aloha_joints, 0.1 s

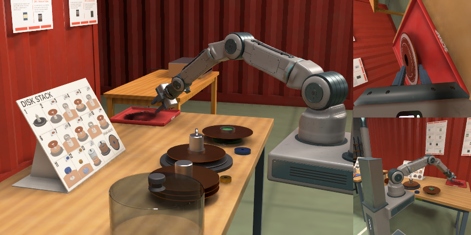R joints 21 67 2 58 -20 3 108, 856 -292 66, 74 -27 -62, -58 21 -79, 34. Torso joints 570. Base. Camera -233 1544 547, 46 -86 -24, -88 -47 0
[0.372, 1.167, 0.043, 1.019, -0.350, 0.055, 1.881, 0.31, 0.570, 0.000, 0.000, 0.000]

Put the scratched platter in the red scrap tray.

[0.416, 1.216, 0.153, 0.913, -0.366, 0.267, 1.810, 0.36, 0.570, 0.000, 0.000, 0.000]
